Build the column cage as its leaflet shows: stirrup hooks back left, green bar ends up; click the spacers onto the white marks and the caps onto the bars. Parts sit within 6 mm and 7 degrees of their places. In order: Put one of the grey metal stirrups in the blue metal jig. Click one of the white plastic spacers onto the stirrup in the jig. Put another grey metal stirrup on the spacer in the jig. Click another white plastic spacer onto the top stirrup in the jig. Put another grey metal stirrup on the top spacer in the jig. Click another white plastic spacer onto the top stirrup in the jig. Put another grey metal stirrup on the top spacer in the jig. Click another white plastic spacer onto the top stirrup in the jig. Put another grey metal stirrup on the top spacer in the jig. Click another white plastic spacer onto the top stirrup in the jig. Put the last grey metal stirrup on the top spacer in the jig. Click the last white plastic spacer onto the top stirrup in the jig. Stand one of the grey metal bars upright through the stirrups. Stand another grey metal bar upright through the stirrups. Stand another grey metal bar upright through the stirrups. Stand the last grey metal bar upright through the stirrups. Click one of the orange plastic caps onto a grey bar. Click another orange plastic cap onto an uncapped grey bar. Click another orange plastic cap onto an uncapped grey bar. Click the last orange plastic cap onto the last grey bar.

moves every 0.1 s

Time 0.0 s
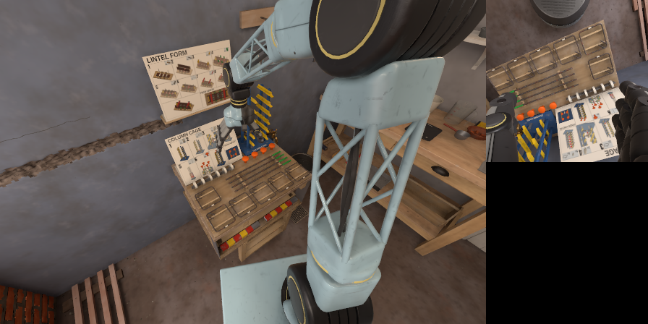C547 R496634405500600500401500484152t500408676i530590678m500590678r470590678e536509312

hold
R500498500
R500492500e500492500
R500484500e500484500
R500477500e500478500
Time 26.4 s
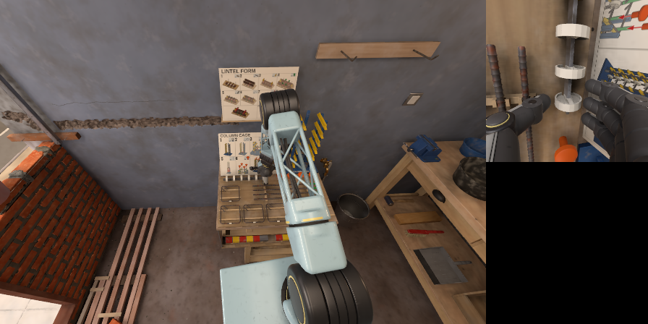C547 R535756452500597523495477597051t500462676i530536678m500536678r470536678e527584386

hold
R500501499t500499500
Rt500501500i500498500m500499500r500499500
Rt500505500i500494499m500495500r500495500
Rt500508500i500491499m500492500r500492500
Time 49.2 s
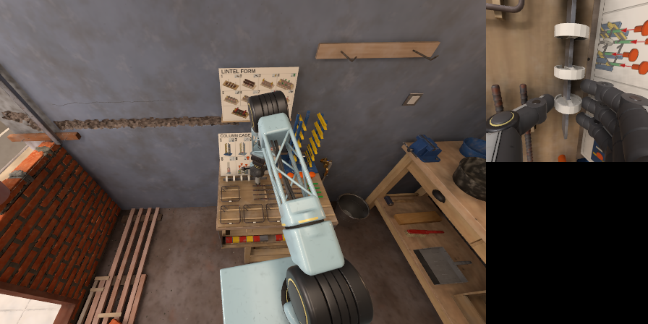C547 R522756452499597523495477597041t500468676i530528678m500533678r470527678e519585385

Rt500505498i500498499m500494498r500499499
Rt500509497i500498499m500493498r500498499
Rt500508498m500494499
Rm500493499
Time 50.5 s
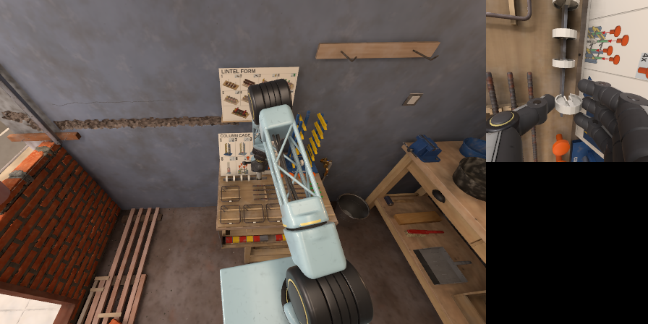C547 R525741451499597523495477597039t500470675i530525677m500532678r470524677e520572380

R544477492
R549477490500499500500
R551477489
R553478490e540479491
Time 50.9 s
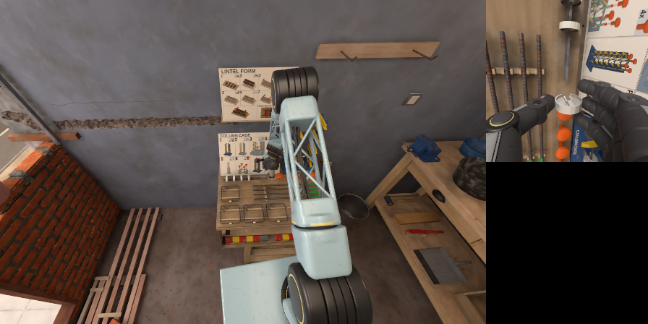C547 R544731447499597524495476597039t500470675i530525677m500532678r470524677e536562377

R554480492499500501500e540483491
R554482494e541486491
R557486495500500501500e543490491
R558489498501500501500
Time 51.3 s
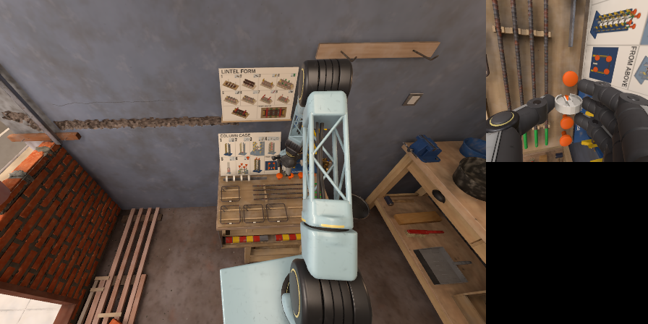C547 R567724445498597523495476597039t500470675i530525677m500532678r470524677e553556373

R558493501502500500500
R558496504503500500500
R557498507504501499500
R554499511504501499500
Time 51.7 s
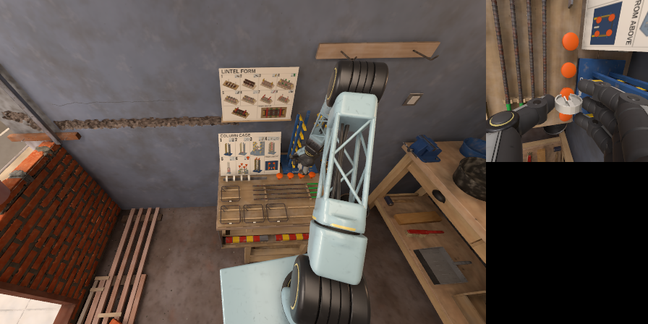C547 R588722446498596526495474596039t500470675i530525677m500532678r470524677e572557370

R541500522
R527500534502500500500
R511500546501500500500
R502499552
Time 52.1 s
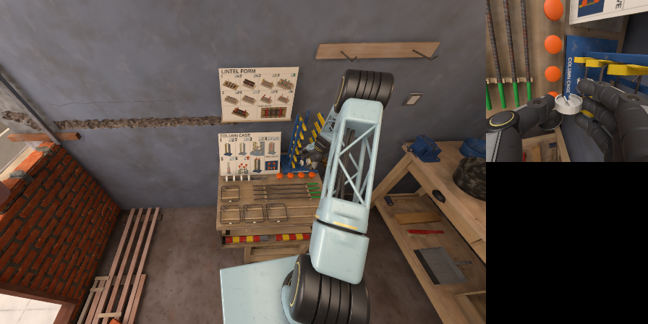C547 R604722459498596529495471595039t500470675i530525677m500532678r470524677e577564373

R496499548
R497499538
R499499521
hold
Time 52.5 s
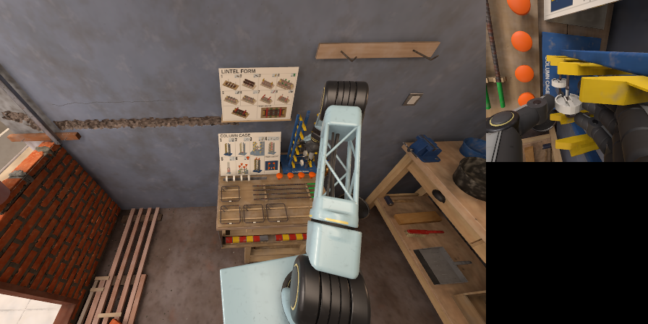C547 R603722475498596529495471596039t500470675i530525677m500532678r470524677e572573379

R499500500
hold
R499502500
R500510502
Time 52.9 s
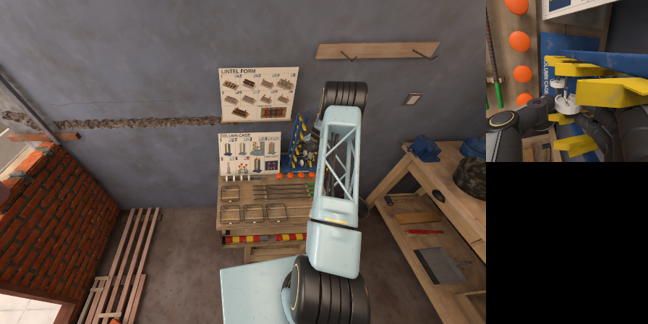C547 R602722475499595530495470595039t500470675i530525677m500532678r470524677e572573380

R500519504e499517508
R500522504
R500518503t500505499m500493498
R501509500t500502500m500498500
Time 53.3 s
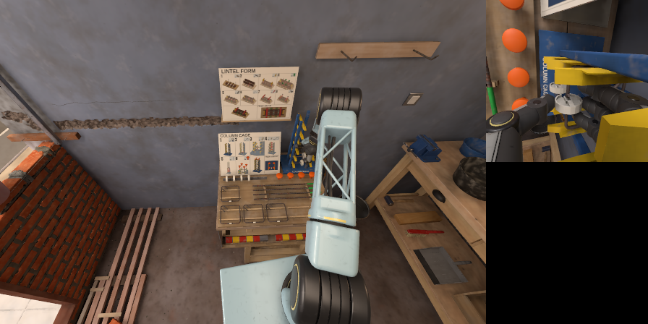C547 R602730476499596529495471595039t500470675i530525677m500532678r470524677e572580382

R501503500t500499500m500501500
Ri500501500r500501500
Rt500499500i500502500r500502500
Rt500498500m500501500
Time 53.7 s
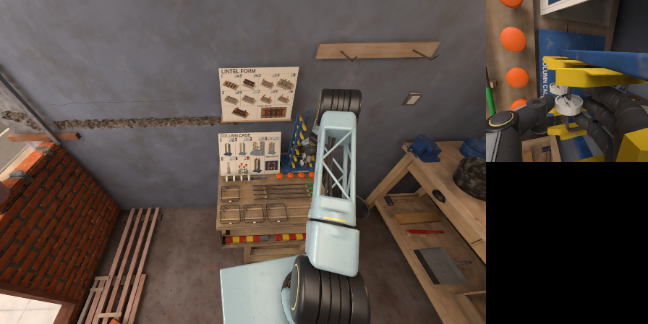C547 R603731476499595530495470595042t500469675i530525677m500534678r470525677e572581383

Rt500496500i500504500m500503500r500504500
Rt500496500i500504500m500505500r500504500
Ri500505500m500503500r500505500
Rt500498501i500505501m500500499r500506501
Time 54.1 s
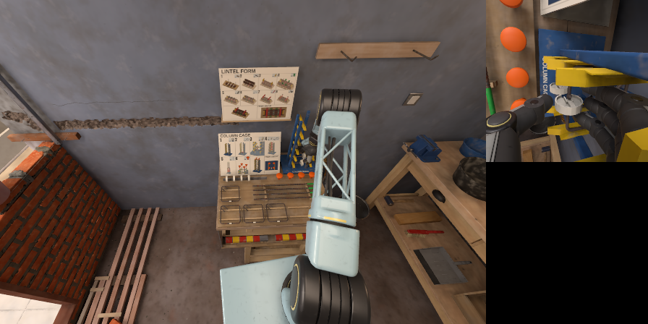C547 R603731477499595530495470595048t500466675i530529677m500537679r470528677e572581383

Ri500504501m500497500r500505501
Rt500498501i500503501m500497500
Rt500499500
Rr500501500
Ri500501500r500501500
R500498500
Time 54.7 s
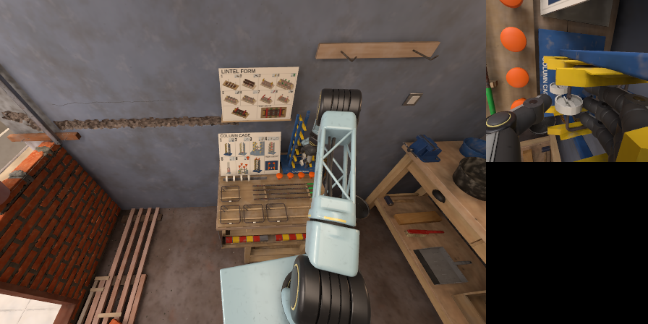C547 R603731477499595530495470595048t500464676i530534678m500535678r470534678e572581383

R500493498501500500500
R500487497t500502500i500498500m500498500r500499500
R500483496502500500500t500506500i500495500m500494500r500495500
R500483497t500509500i500491500m500491500r500491500
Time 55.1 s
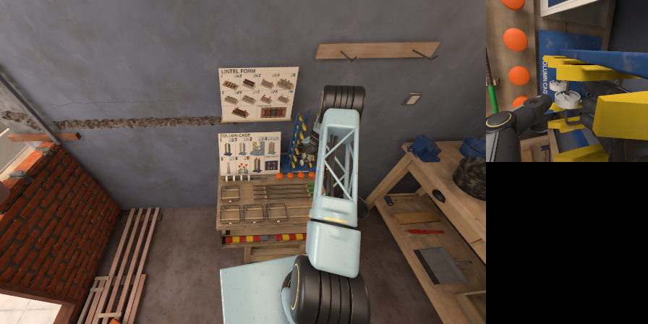C547 R603726476499595531495469595044t500465676i530532678m500533678r470533678e573576381

R500489498501500500500t500511500i500489500m500489500r500489500
R500493499t500512500i500488500m500489500r500489500
Rt500503499i500499499m500498499r500499499
Rt500514495i500493498m500492498r500493498
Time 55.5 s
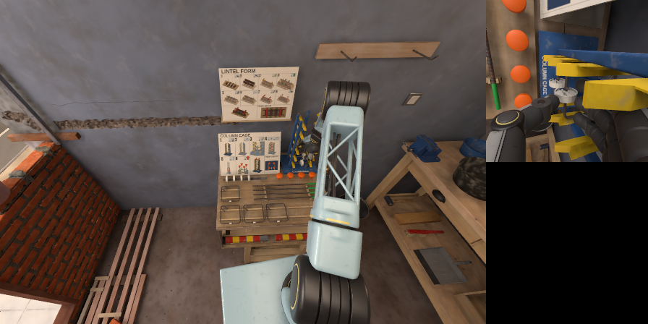C547 R603723475499595532495468594022t500477676i530521678m500522678r470522678e573573379

Rt500502500i500498500m500497500r500498500
Rt500503501i500497501m500496501r500497501
Ri500498501m500498501r500498501
Rt500505499i500497499m500497499r500498499
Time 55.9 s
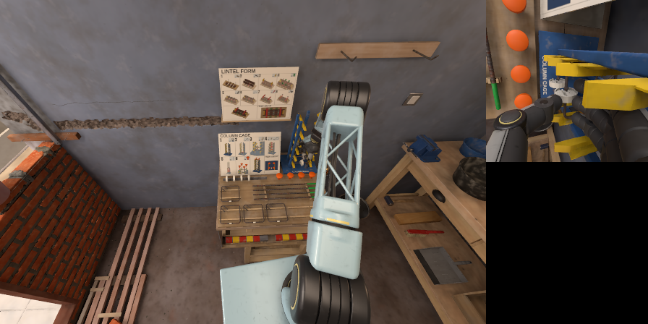C547 R603723475499595532495468595014t500480675i530519678m500518678r470519678e573573379

Rt500516493i500491497m500491496r500491497
Rt500500501i500500501m500499500r500501500
Rt500504499i500498500m500497500r500498500
Rt500492504i500503502m500504502r500502502
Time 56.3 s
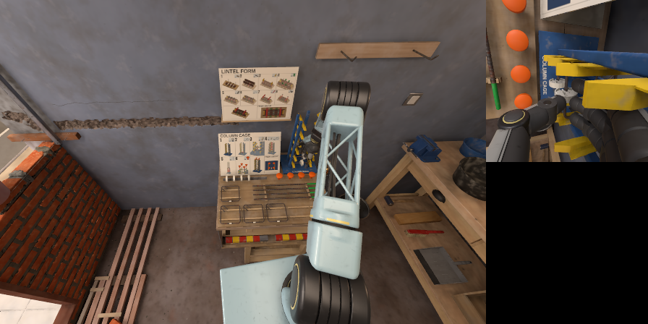C547 R603723475499595532495468595004t500487674i530515677m500514677r470516677e573573379

hold
Rr500501501
R500502501i500501500
R500504501t500499500
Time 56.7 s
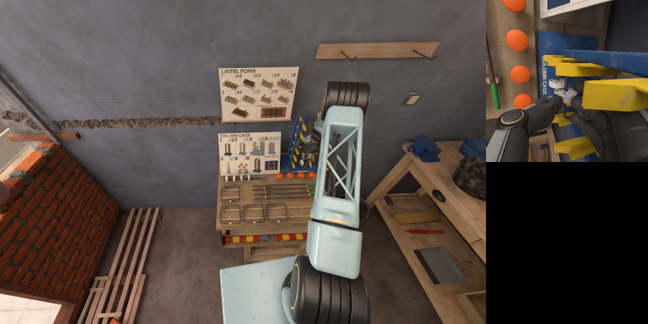C547 R603723475499595532495468595011t500482676i530516678m500516678r470517678e573574379

R499506501
R499507500t500499500
R500511500
R500514500
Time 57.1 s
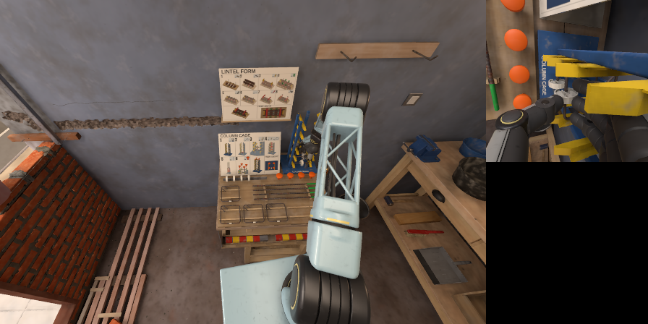C547 R603724476499594533495467594012t500483675i530517678m500518677r470517678e574575380

R499518500t500498501
R499521501t500497501
R500521501t500496502
R500521502t500496502i500499500m500498500
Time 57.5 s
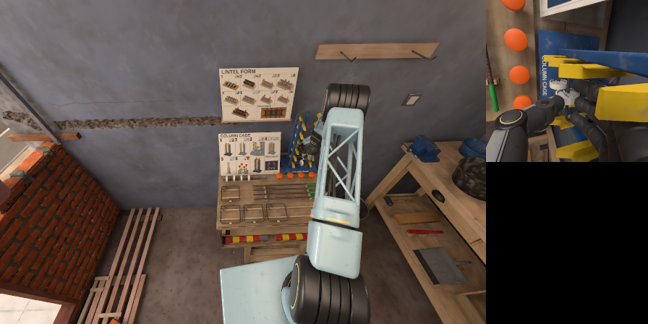C547 R603725476499594534495466594015t500484674i530517678m500522678r470517678e575575381

R499521502t500500501i500498499m500496499r500498499
R499521502t500501501i500497499m500495499
R499521503
hold
Rr500499500
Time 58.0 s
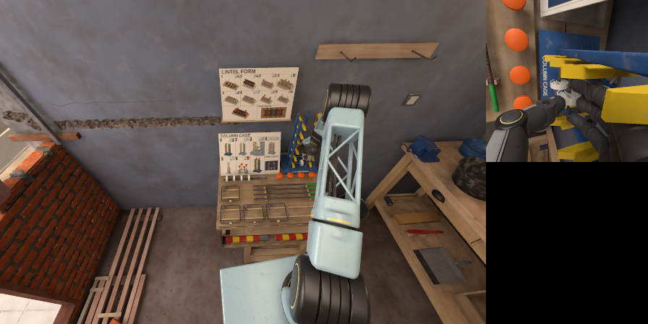C547 R603726476499594534495466594016t500486673i530514677m500525678r470515677e575576381

hold
R498518504t500499501m500495500
R498508504t500500501m500498500
R498498503t500499500i500501500m500501500r500501500
R498489503r500502500
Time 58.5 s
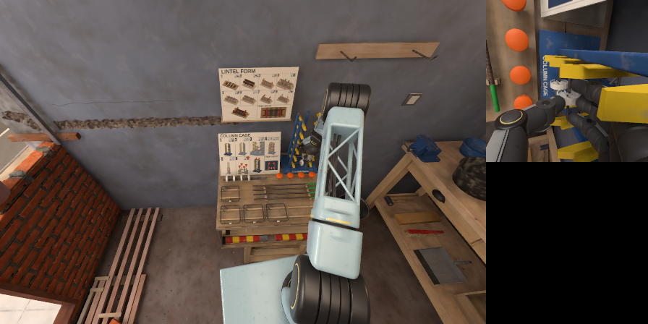C547 R603725475499595533495467594016t500485673i530514677m500524677r470514677e574574380

R499482499t500495503i500501501m500501501r500501501
R501480486t500500501i500500499m500497500r500499500
R503483470i500499500
R504489456t500498501i500502500m500499500r500502500
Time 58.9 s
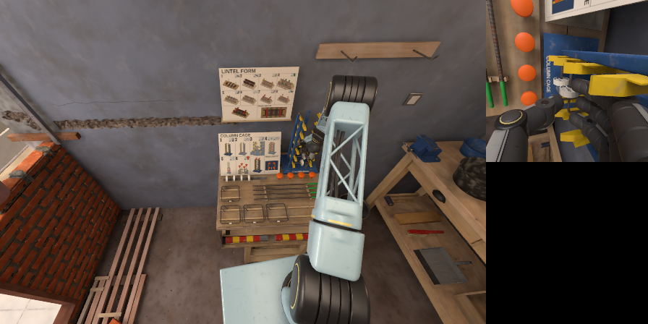C547 R603718469499595532495468594017t500483674i530514677m500523678r470515678e574566375

R503494448i500503501m500497500
R500500445499500499500t500497502m500496501
R495503446m500495500
R485508449499500498500t500501500i500499500m500499500r500499500
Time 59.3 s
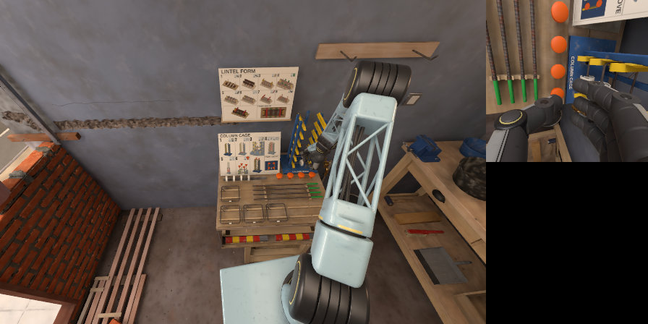C547 R603717448500595532495468594016t500481676i530517678m500520678r470517678e582555365

R477512452499500498500t500500501i500501500m500497499r500500501
R469515455498500498500t500499500m500498500
R467516458498500498500t500499500i500501500
R466516459r500500499
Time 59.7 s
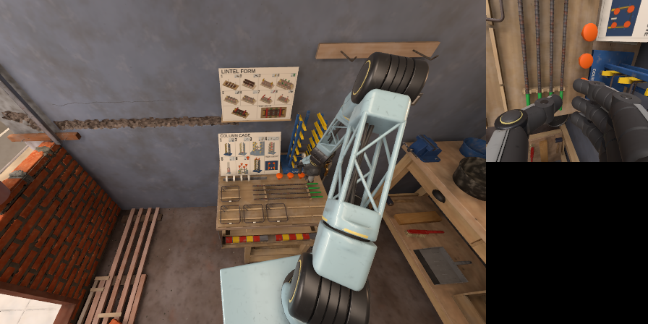C547 R593722431503595532494469595014t500480676i530517678m500518678r470517679e583550362

R466516459499500499500r500500499
R466516458e512505498
R466517458500500500500e518508499
R467517458
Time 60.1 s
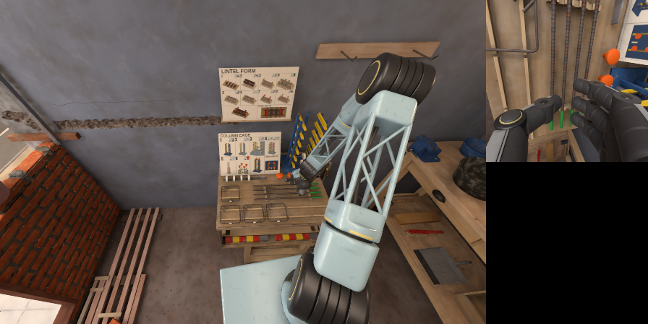C547 R578729411505595531493469595014t500480676i530518678m500517678r470517678e587552361

R466516459501500502500
R464516459
R467516458501500503500
R466517458501499503500e521528508
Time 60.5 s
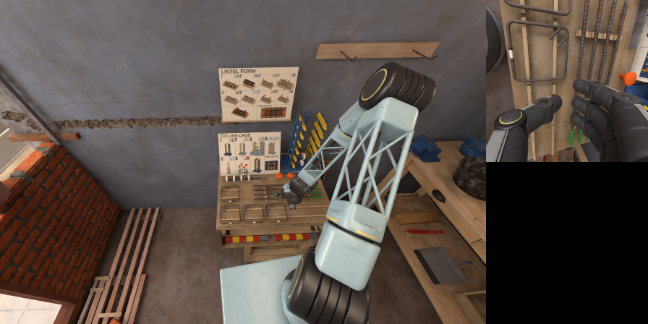C547 R563735394502595532494468594014t500480676i530518678m500517678r470517678e594559363

R468518458501500503500e522534510
R472522459501500502500
R478526461501500502500
R488527467
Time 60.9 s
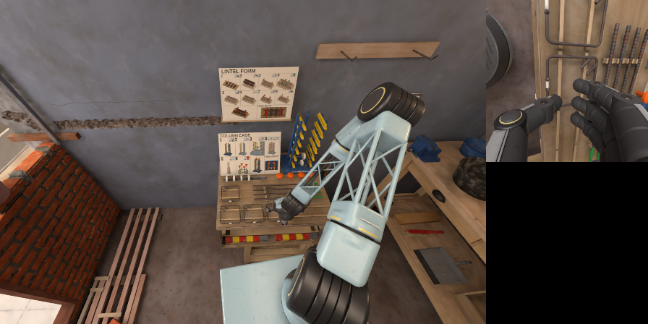C547 R552744377500594534495466594014t500480676i530518678m500517678r470517678e601575369

R496523475
R499514486
hold
hold
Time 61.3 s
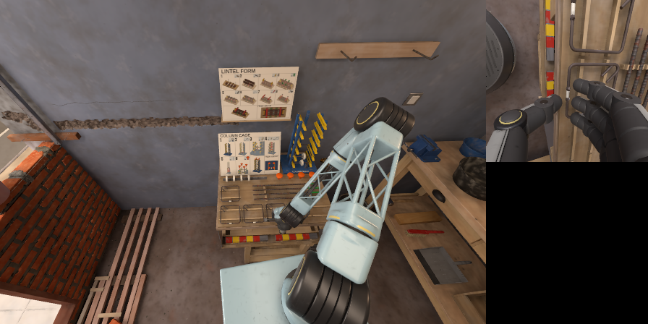C547 R550750370499594534495466594014t500480676i530518678m500517678r470517678e604586372

hold
R500509504
R501518507e506520504
R500521508e506523505
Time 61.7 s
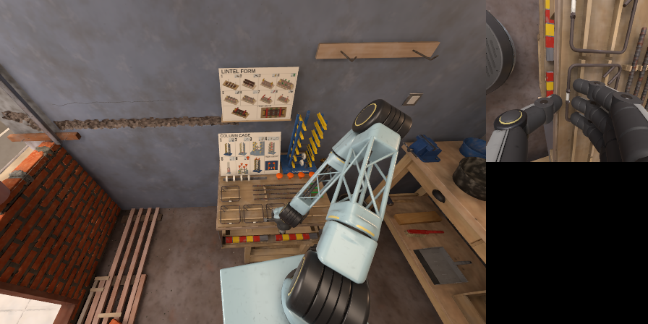C547 R551754372499594534495466594014t500480676i530518678m500517678r470517678e605589373

R501517507e503519504
R500510504501500500500e501512503
Re501505501
hold
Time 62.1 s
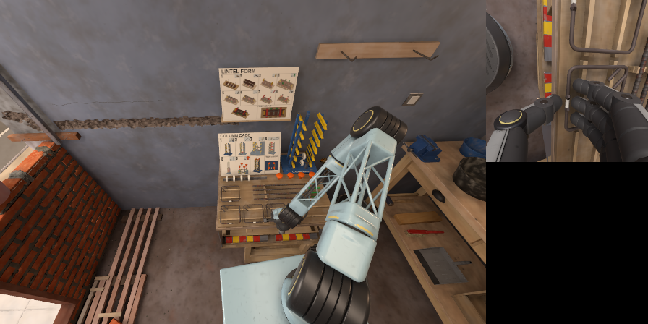C547 R551758374499594535495465594013t500480676i530517678m500517678r470517678e606594374

Rt500502500i500499500m500499500r500499500
Rt500505500i500496500m500495500r500496500
hold
Rt500505500i500496500m500495500r500496500
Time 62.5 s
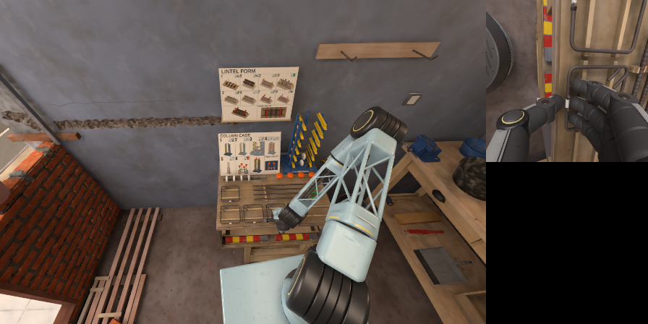C547 R551759374499594535495465594007t500483676i530514678m500513678r470514678e606595374

Rt500506500i500496501m500499500r500496501
Rt500506500i500496501m500501500r500496501
Rt500501499i500495500r500495500
Rt500507497i500496498m500496499r500496498
Rt500520490i500490495m500489496r500491495
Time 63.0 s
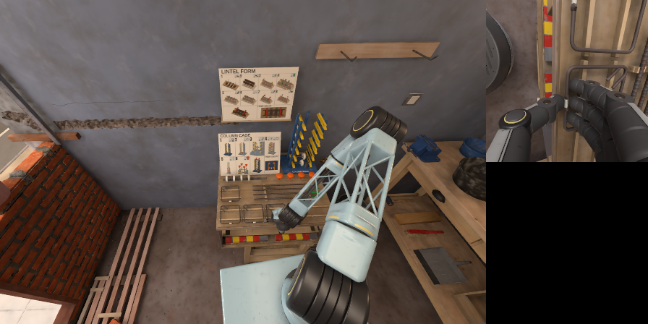C547 R551758374499594534495466594006t500484677i530511679m500513678r470511679e606594374

Rt500531483i500485493m500483493r500485493
Rt500534481i500483492m500484493r500483492
Rt500532482
Rm500484492
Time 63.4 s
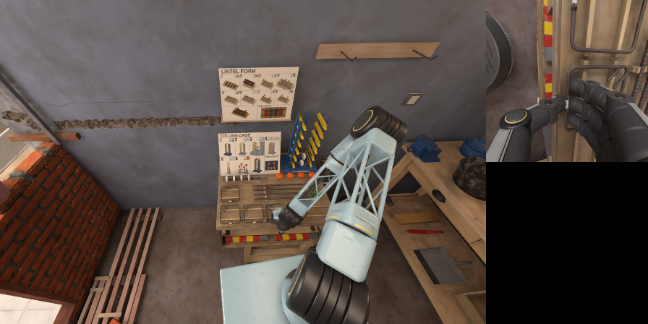C547 R551759373499594534495466594000t500487675i530510678m500510677r470510678e606594374

Rt500531482
hold
R500498501
R500485501
R502471503
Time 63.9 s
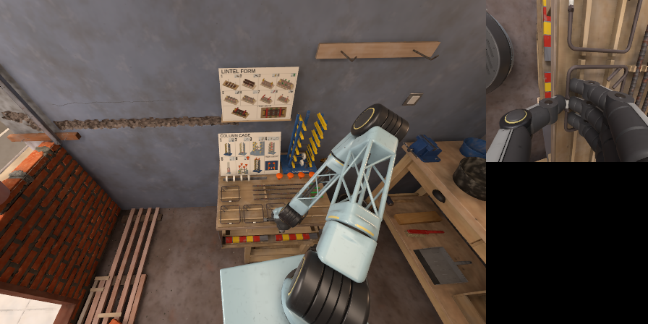C547 R551755374499594534495466594000t500487675i530510678m500510677r470510678e605592373

R510460509
R519458516
R528463524e503445469
R534471530499500501500
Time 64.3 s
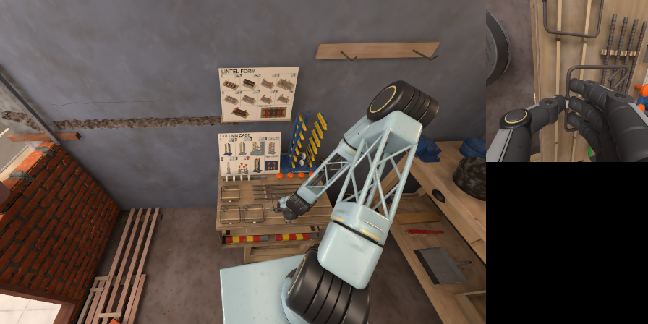C547 R559739381499594534495466594000t500487675i530510678m500511677r470510678e604570364

R538475533
R538476533
R537476532
R538476532
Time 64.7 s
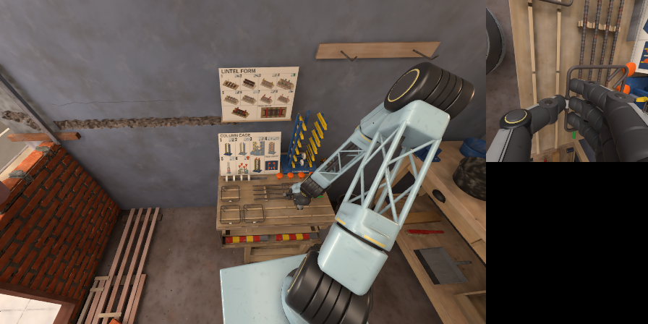C547 R573731393498594533495467594000t500487675i530510678m500511677r470510678e604555354

R538476533
R538476533
R537476532
R537477532
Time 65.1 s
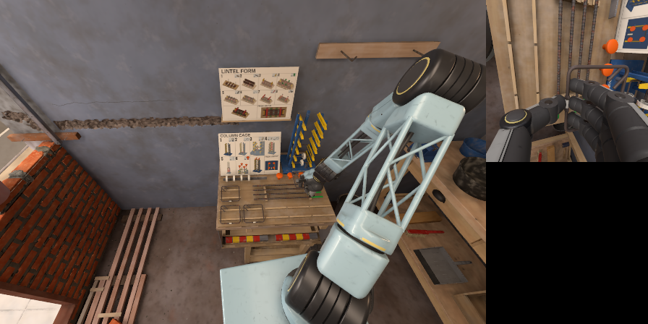C547 R590720408498594533496467594000t500487675i530510678m500511677r470510678e601546348

R536478534
R534479537501500499500
R527483542
R518489545502500499500
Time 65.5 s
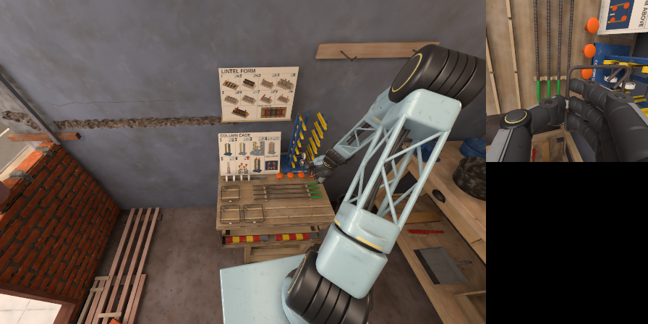C547 R603712425498594534495466594000t500487675i530510678m500511677r470510678e597544348

R509496543t500530483m500483493
R503500534
R499500519
R499500506
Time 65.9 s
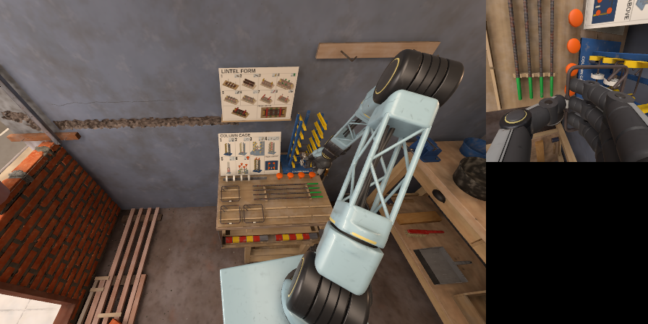C547 R604712436499594534495466594000t500487675i530510678m500510678r470510678e593547354

R500499500
hold
R499500503
R498500516500500501500
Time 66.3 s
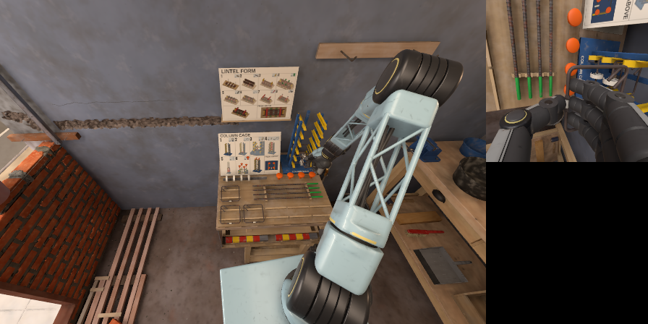C547 R604712437499594535495465594000t500487675i530510678m500510678r470510678e592548355

R498501532e485512519
R499502545e479518526
R497503551500501500500e478522528
R498501550e481524526
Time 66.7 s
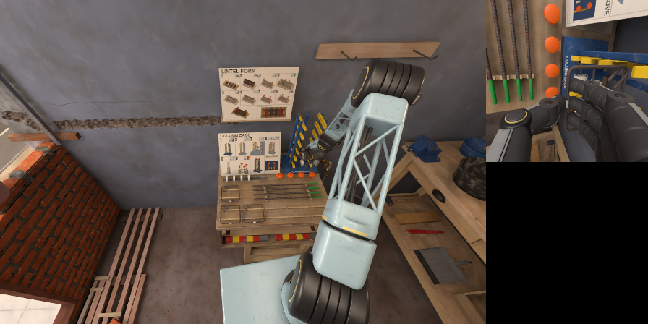C547 R604713456498594534496466594000t500487675i530510678m500510678r470510678e585555364

R498501547e483524524
R498501542e486522520
R498501536e489520517
R498500528501500500500e492517513
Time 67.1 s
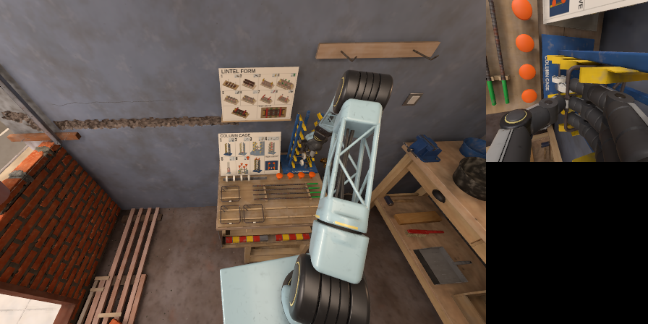C547 R603714471498594534496466594000t500487675i530510678m500510678r470510678e579564373

R499501520t500523489i500486494m500487494r500487494
R499501512t500508497i500495498m500495498r500495498
Rt500499500i500501500m500501500r500501500
hold
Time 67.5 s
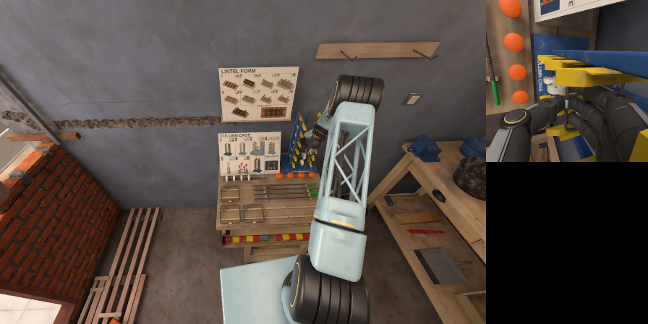C547 R602714477498594534496466594004t500485676i530512678m500512678r470512678e577568375

R501499499500500500500t500500499i500501500m500501500r500501500
Rt500500499
R500500500t500498499i500503499m500503499r500503499
Rt500496499i500504499m500504499r500504499
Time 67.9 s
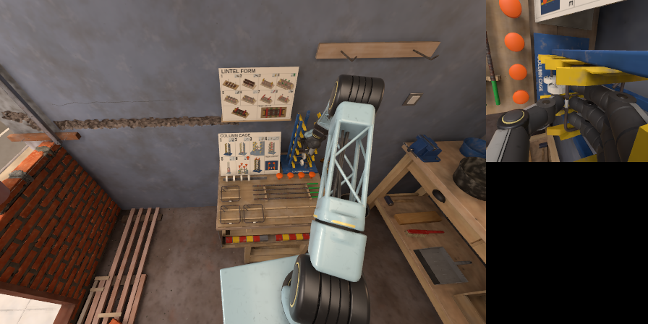C547 R603714477498594534496466594006t500484675i530513678m500513678r470513678e577568375

hold
Rt500498500i500503500
Rt500499501m500502501r500502501
hold
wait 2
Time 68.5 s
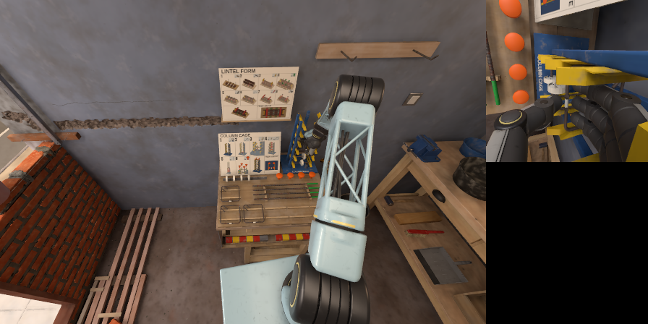C547 R603714477498594534496466594014t500480676i530517678m500517678r470517678e577568375

R500490494t500498500i500503500m500502500r500502500
R501482485t500494500i500506500m500506500r500506500
R502482472499500500500t500491500i500509500m500509500r500509500
R502490461498500500500t500489500i500511500m500511500r500511500
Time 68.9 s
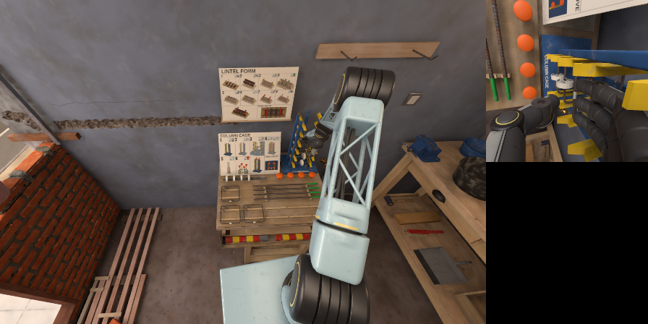C547 R603708469498594534496466594026t500475676i530524678m500524678r470524678e577561371

R501495454497499499500t500488500i500512500m500511500r500511500
R499497450496499499500t500489500i500511501m500511500r500510500
R491500456496500500500m500507500r500507500
R481506466496500500500i500504500
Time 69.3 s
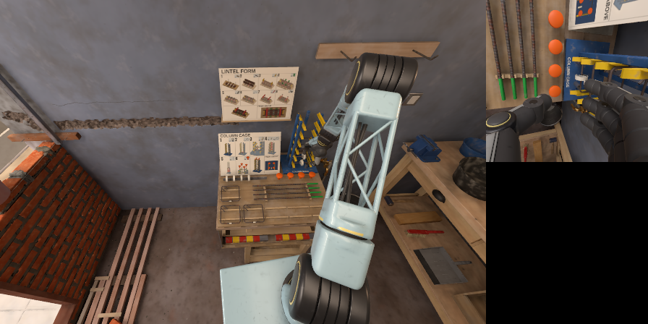C547 R601708450499595530496470595049t500463676i530535678m500535678r470535678e579551364

R467513480496500500500
R456517491496500500500
R450519497497500499500
R448521499497500499500
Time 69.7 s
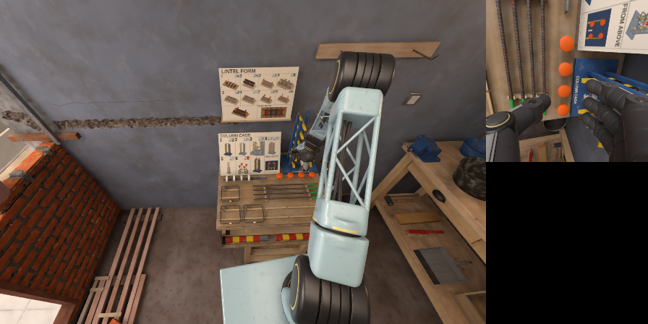C547 R583715446499597526495474597050t500462676i530536678m500536678r470536678e569551366

R448521499
R449520500498500500500
R449520499498500500500
R448521499
